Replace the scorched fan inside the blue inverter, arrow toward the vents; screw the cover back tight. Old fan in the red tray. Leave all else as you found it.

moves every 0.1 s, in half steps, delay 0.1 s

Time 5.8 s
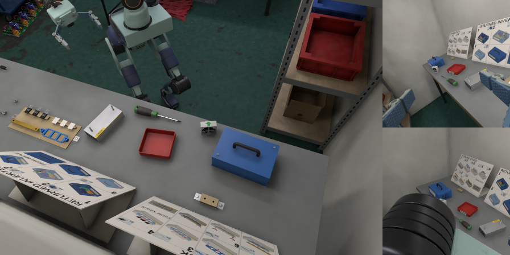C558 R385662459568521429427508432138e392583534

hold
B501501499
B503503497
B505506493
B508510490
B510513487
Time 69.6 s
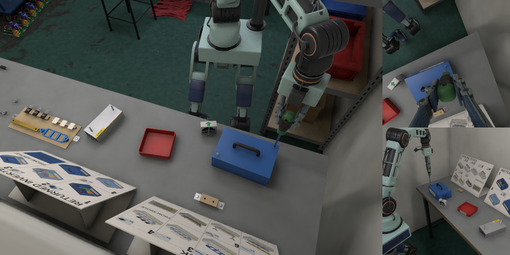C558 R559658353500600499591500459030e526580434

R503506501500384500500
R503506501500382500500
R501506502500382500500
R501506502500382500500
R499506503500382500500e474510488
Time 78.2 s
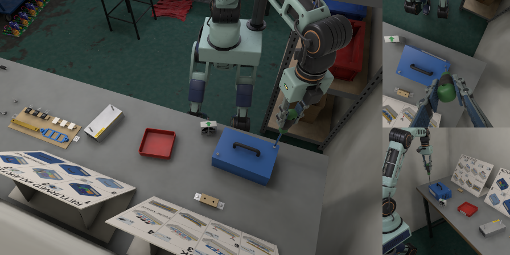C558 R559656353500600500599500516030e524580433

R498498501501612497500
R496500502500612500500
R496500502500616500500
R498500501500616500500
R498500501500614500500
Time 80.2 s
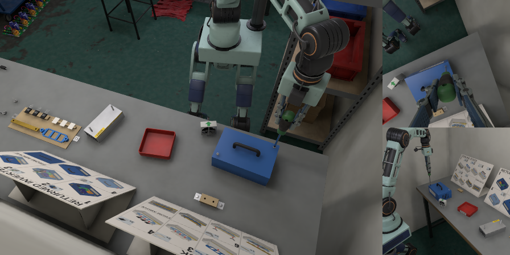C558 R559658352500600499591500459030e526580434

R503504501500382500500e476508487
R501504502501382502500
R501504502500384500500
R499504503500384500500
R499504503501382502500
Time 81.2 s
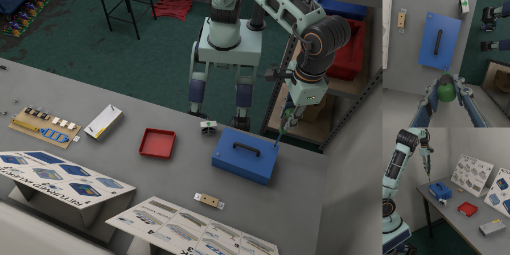C558 R560658354499600499480501598030e515584429

R496506500500386500500
R497506499500392500500
R497504499500430500500
R499504498500476500500
R500506500
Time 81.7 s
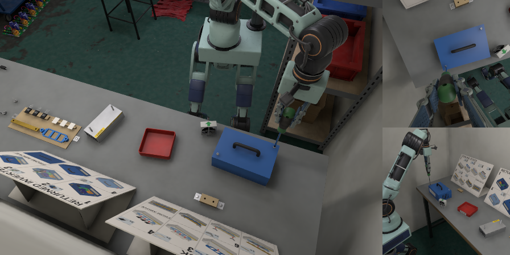C558 R559658354500600500408500540030e509587427

hold
R500504500
R499496498500506500500
R499488498500518500500
R502488499500556500500
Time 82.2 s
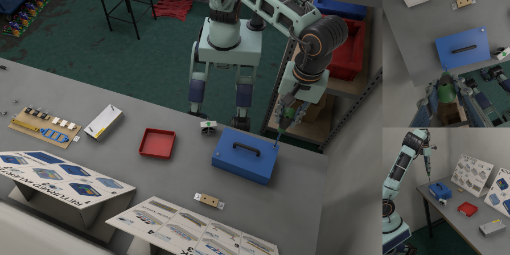C558 R559658354500600500408500540030e509587427

R503494501500596500500e517490507
R504500498500610500500
R501500497502614499500
R502498499502612499500
R502500499500614500500
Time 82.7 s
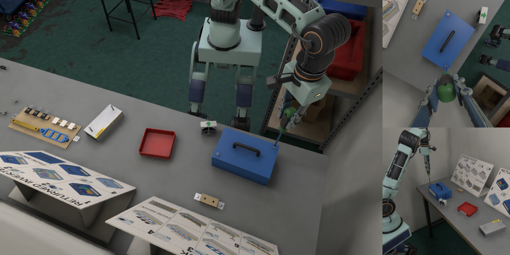C558 R559656353500600500468500595030e514584429

R501500497500616500500
R501500497500616500500
R499498498500614500500
R499498498500612500500
R496500497500612500500
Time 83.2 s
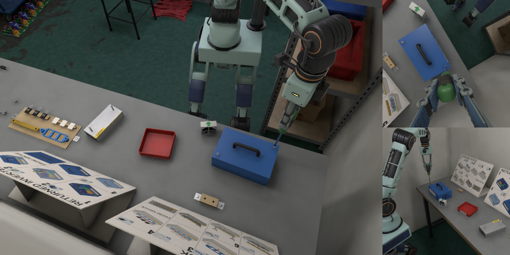C558 R559656353500600500569500572030e521581432

R496500497500614500500
R497498499502614499500e511496504
R498500501502614499500
R497502499500616500500
R500500500500612500500
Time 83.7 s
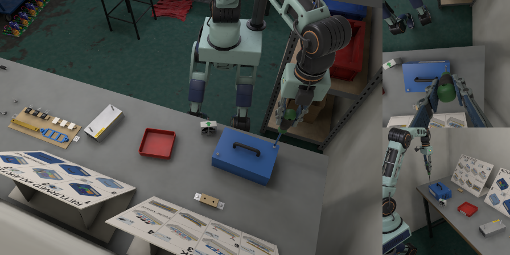C558 R558656352500600500596500472030e525580433

R496498502500616500500
R496498502500614500500
R499500503500616500500
R499500503500614500500
R499500503500614500500
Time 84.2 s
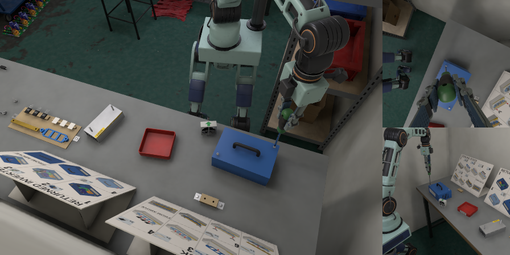C558 R558656353500600500520500402030e530579436

R499500503500606500500
R500506500500568500500
R500512500500514500500
R500512500500454500500
R499506498500408500500e480504492
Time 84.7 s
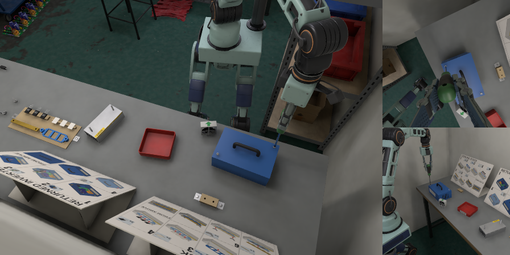C558 R558658353500600500451500413030e533578437

R501504497500386500500
R501506497500384500500
R501506497500384500500
R501506497500382500500
R502506499500384500500
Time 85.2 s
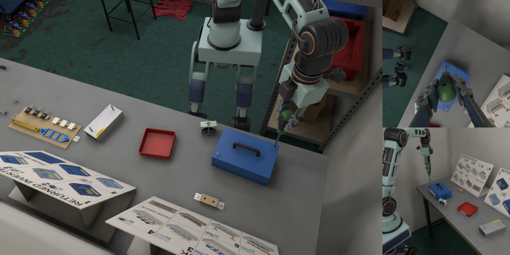C558 R558658353500600499547500412030e529579435

R504506500500380500500
R504506500501380502500e476508487
R503506501500382500500
R500506500502382499500
R501506502502382499500
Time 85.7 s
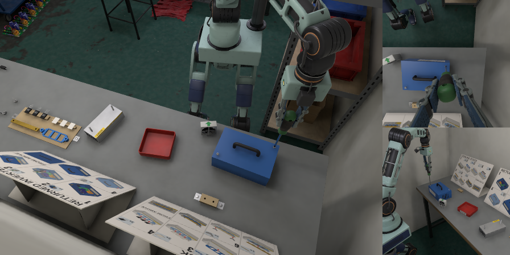C558 R559658353499600499600501501030e524580433

R501506502501382502500
R502506504500382500500
R499506503500382500500
R499506503500384500500
R499506503501380502500e473514484
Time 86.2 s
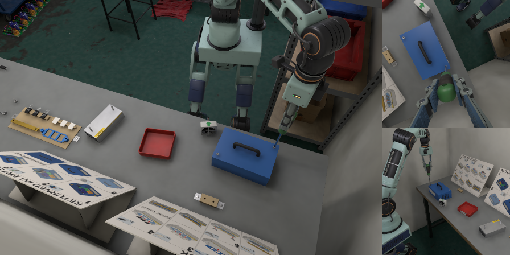C558 R559658353500600499544501590030e519582431

R498506501501382502500
R496506500502382499500
R496506500502384499500
R496506502500382500500
R496506502500390500500
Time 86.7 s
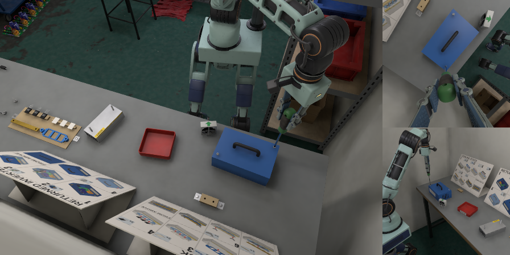C558 R559658354500600500440500580030e512585428

R497506499500430500500
hold
hold
R500506500500498500500
hold
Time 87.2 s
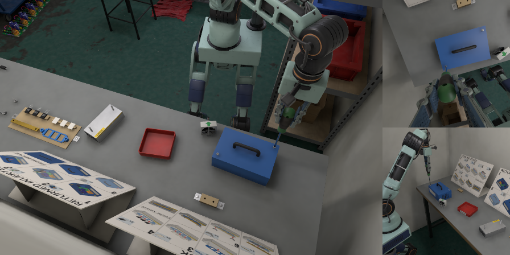C558 R559658354500600500408500539030e509587426

R499504498500500500500
R499496498502506499500
R500490500500518500500
R500488500500556500500e510494506
R503494501500594500500e517490507
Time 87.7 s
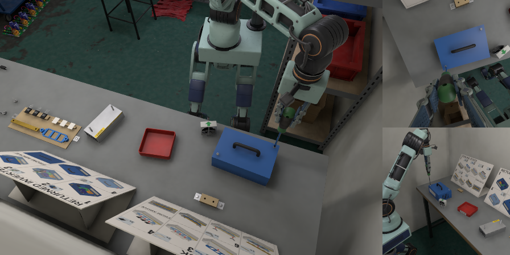C558 R559657354500600500410500544030e510586427

R504498498500612500500
R502500499500612500500
R502498499500614500500
R501500497502612499500
R501500497502614499500
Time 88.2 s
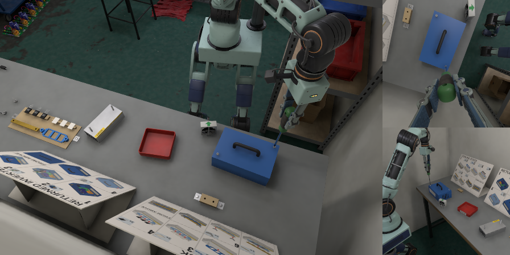C558 R559656353500600500489500599030e516583430

R499500498500614500500
R499498498500614500500
R499498498500614500500
R498500496500614500500e513496505
R499500498500612500500
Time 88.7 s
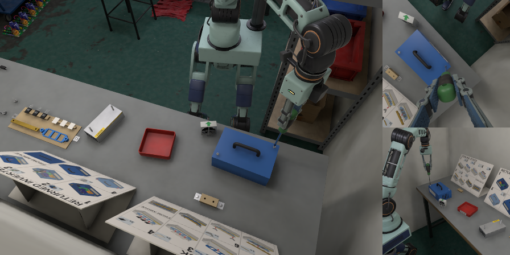C558 R559656353500600500583500555030e522581432

R497500499500616500500
R497498499500614500500
R498500501502614499500
R498500501501616497500
R496500502500614500500
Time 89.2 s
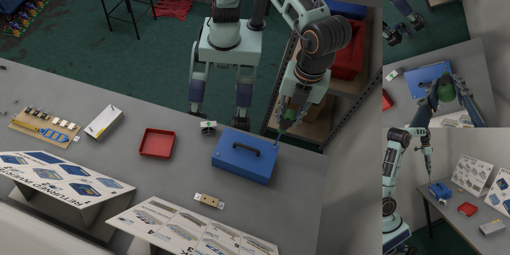C558 R559656353500600500588500452030e526580434

R496498502500614500500
R498500501500616500500
R498500501500614500500
R499500503500614500500
R499500503500606500500
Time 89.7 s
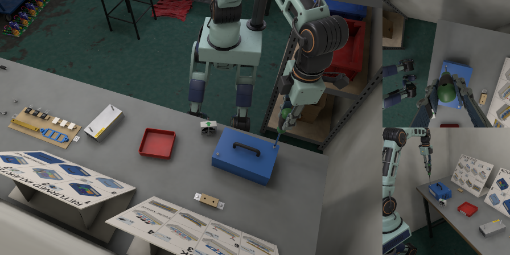C558 R558656353500600500498500400030e531578437

R501506502500566500500
R500514500500514500500
R499512498500454500500e487504491
R501506497500408500500e479506488
R501506497500386500500
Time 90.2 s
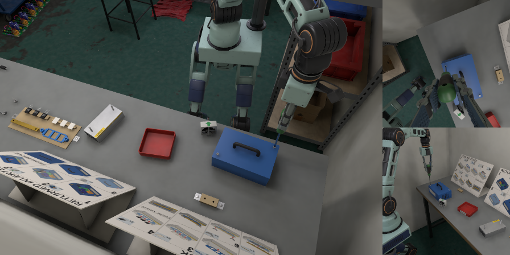C558 R558658353500600500463500407030e532578437

R501506497500382500500
R501506497500384500500
R502506499500382500500
R502506499500382500500
R502506499500384500500
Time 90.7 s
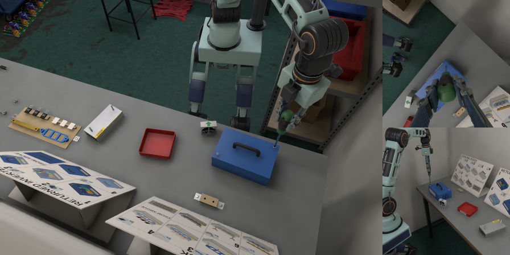C558 R558658353500600500565500424030e528579435

R502506499501382502500
R503506501501382502500
R501506502500384500500e474506488
R501506502500382500500
R501506502500382500500
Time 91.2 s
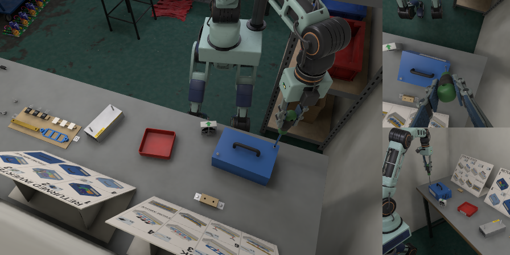C558 R559657353500600499597501523030e523580433

R501506502501382502500
R499506503501382502500
R498506501500382500500
R496506502500382500500
R498506501501384502500e473516484
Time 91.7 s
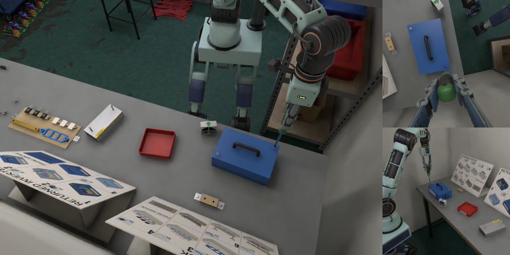C558 R559657353500600499523501597030e517582431

R498506501501384502500
R496506500500382500500
R496506500500382500500
R497506499500390500500
R497506499500432500500
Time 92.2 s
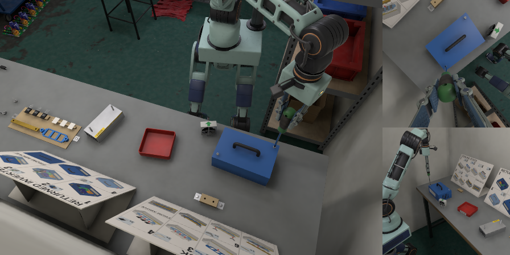C558 R559657354500600499423500564030e511586427

R497506499500476500500
hold
hold
R500496500500506500500
R500488500500518500500
